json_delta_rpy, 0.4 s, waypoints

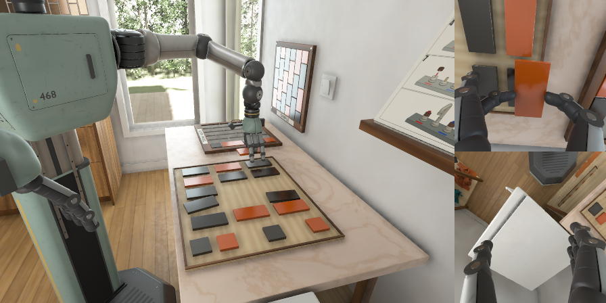R 469 -290 290, 0 0 -100, 0 100 0, 126, tips 0 -75 145, 23 74 147, 0 74 147, -23 74 147. L 389 514 65, 1 -1 -100, -70 71 -1, 42, tips 0 31 130, 23 -87 141, 0 -29 131, -23 -83 142. Base. Camera 782 -355 520, -45 78 -44, 87 50 0

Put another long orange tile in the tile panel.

{"right": {"position": {"x": 0.2, "y": 0.0, "z": -0.1}}, "left": {"position": {"x": -23.5, "y": 95.9, "z": -0.6}, "rotation": {"roll": 0.1, "pitch": -0.4, "yaw": 0.0}, "grip": 0.22, "thumb": {"thumb_x": 0.0, "thumb_y": -11.0, "thumb_z": -4.0}, "index": {"index_x": 0.0, "index_y": 6.0, "index_z": 2.4}, "middle": {"middle_x": 0.0, "middle_y": 18.0, "middle_z": -7.0}, "ring": {"ring_x": 0.0, "ring_y": 4.0, "ring_z": 2.0}}, "base": {"forward": 0.0, "left": -0.1, "turn_left": 0.0}}
